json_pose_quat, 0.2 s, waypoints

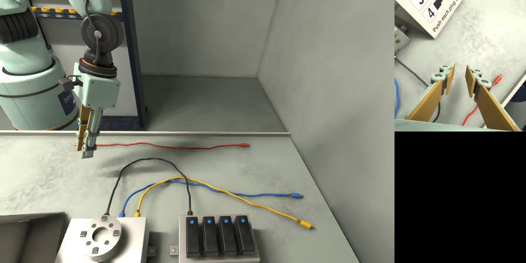R 397 -458 108, -30 -25 -92, -58 82 -3, 30. Camera 683 -938 599, 8 75 -66, 100 -6 6
{"arm": {"position": [0.397, -0.458, 0.108], "rotation": [0.184, 0.294, -0.935, 0.073], "gripper": 0.030}}

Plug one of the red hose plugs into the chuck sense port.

{"arm": {"position": [0.370, -0.409, 0.107], "rotation": [0.195, 0.164, -0.966, 0.033]}}
